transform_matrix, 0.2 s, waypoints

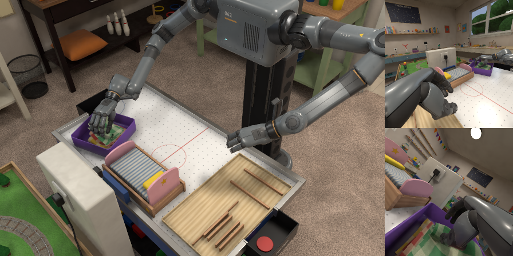R 666 -271 63, 49 21 -85, 79 31 53, 33, tips 17 22 123, 26 72 124, 6 71 124, -15 71 121. L 435 231 177, -1 -59 -81, -93 30 -21, 24, tips 17 -26 124, 25 -67 125, 6 -67 124, -14 -67 121. Base. Camera 1136 751 1070, -50 -52 -69, -70 72 -4
right matrix: -0.376 0.787 0.489 0.666 0.926 0.312 0.211 -0.271 0.013 0.532 -0.846 0.063; gripper: 0.033; thumb: 0.017 0.022 0.123; index: 0.026 0.072 0.124; middle: 0.006 0.071 0.124; ring: -0.015 0.071 0.121
left matrix: -0.367 -0.930 -0.011 0.435 -0.751 0.303 -0.587 0.231 0.549 -0.207 -0.810 0.177; gripper: 0.024; thumb: 0.017 -0.026 0.124; index: 0.025 -0.067 0.125; middle: 0.006 -0.067 0.124; ring: -0.014 -0.067 0.121
base: 0.000 0.000 0.000

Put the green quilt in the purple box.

right matrix: -0.373 0.773 0.513 0.674 0.928 0.305 0.215 -0.268 0.010 0.556 -0.831 0.063; thumb: 0.017 0.021 0.123; middle: 0.006 0.072 0.124
left matrix: -0.367 -0.930 -0.011 0.436 -0.751 0.303 -0.587 0.231 0.549 -0.207 -0.810 0.177; thumb: 0.017 -0.027 0.124; index: 0.025 -0.068 0.125; ring: -0.015 -0.067 0.121
